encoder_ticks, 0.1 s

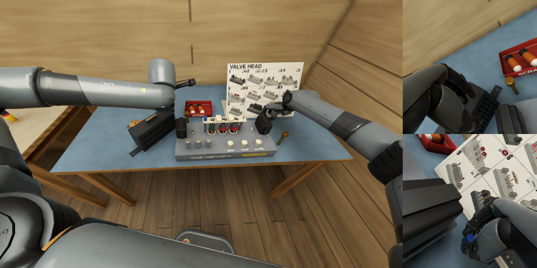R joints 66 51 -69 63 96 -44 -20, 740 -239 844, 1 0 -100, 78 63 0, 6, tips 17 37 123, 25 61 124, 6 58 124, -13 41 58. L joints 90 82 -91 128 59 -81 106, 566 235 990, 1 -1 -100, -82 -57 -1, 30, tips 17 -24 123, 26 -70 125, 6 -70 125, -13 -40 67. Torso joints 605. Camera 127 14 1357, 65 12 -75, 19 -98 0
2804,2624,1263,2769,3144,1544,1823,6,17,37,123,25,61,124,6,58,124,-13,41,58,3071,2976,1009,3505,2724,1127,3258,30,17,-24,123,26,-70,125,6,-70,125,-13,-40,67,605

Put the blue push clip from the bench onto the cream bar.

2848,2668,1255,2820,3156,1510,1860,0,17,43,122,25,57,123,6,55,123,-13,41,58,3063,3000,1008,3499,2738,1083,3319,30,17,-24,123,25,-70,125,6,-70,125,-13,-40,67,605
